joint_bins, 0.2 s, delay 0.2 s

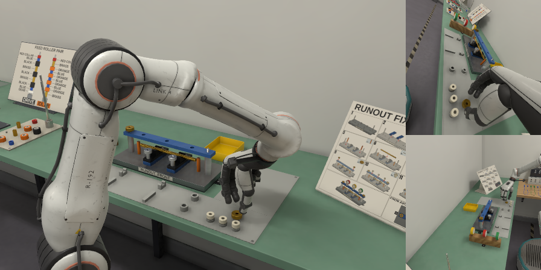R joints 33 10 112 21 75 -129, 513 -134 36, -1 0 -100, 59 81 0, 37, tips 21 37 176, 34 95 178, 9 96 178, -14 57 94, -30 55 84. Torso joints 373. Base. Camera -307 -487 651, 79 45 -42, 49 -87 0

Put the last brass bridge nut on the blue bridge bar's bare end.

129 130 130 131 126 123 69 128 128 128 128 128 128 128 128 128 128 128 128 128 128 128 128 128 128 128
